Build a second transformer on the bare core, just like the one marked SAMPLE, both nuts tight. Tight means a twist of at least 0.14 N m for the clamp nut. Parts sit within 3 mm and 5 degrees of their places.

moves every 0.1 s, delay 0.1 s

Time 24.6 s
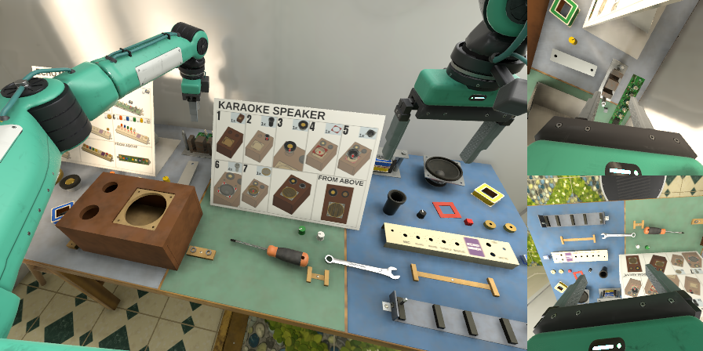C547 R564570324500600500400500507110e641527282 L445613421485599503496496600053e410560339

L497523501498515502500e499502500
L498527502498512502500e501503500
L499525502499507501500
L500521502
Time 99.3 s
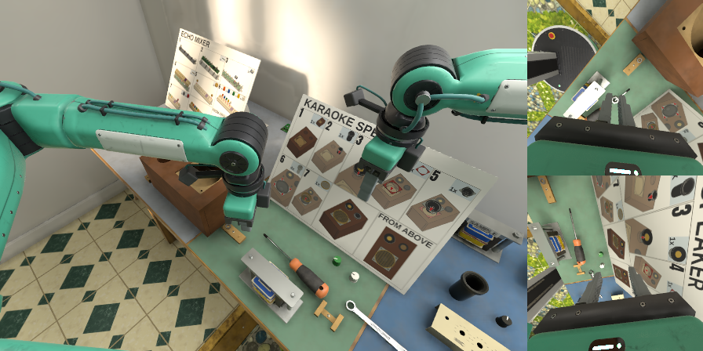C547 R552596328500600500569500573049e637529291 L492616321499600501516500599012e401558330

L523499466499482500500
L523500466500482500500
L523499467500482499500
L523499466500482499500
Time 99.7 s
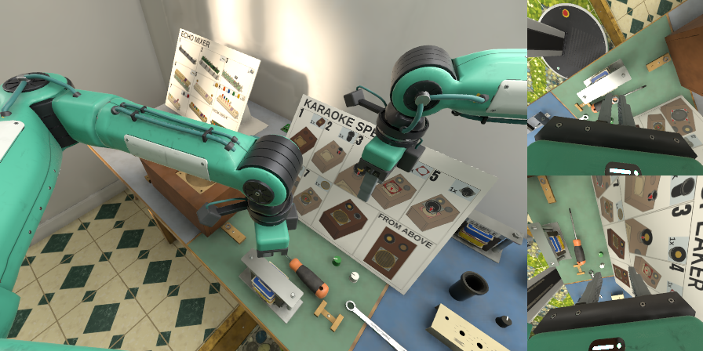C547 R552596328500600500569500573049e636529291 L504615305499600500486500599012e415557335

L522501467500482500500
L520506470500483500500
L517511476499486500500
L509515485
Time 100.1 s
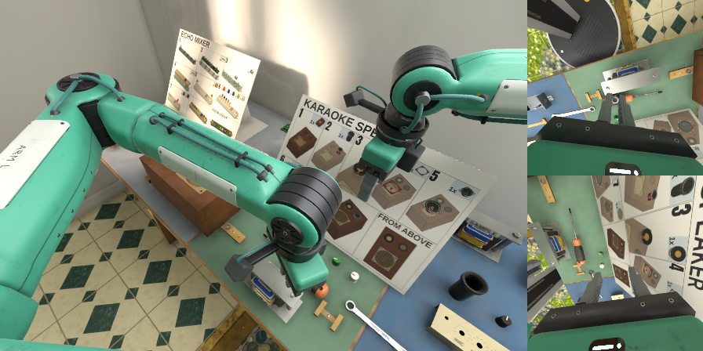C547 R552596328500600500569500573049e636529291 L513617292499600500461499592012e432558338

L502515495500498499500
L499510499
L498504499
hold
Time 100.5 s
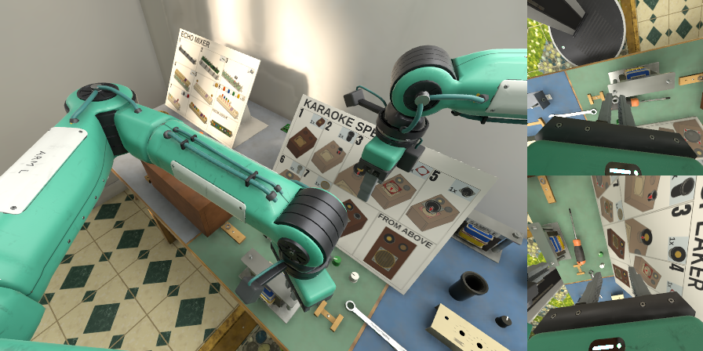C547 R552596328500600500569500573049e636529291 L515622290500600500458500591012e436563338

hold
hold
hold
L499505500
L499511499
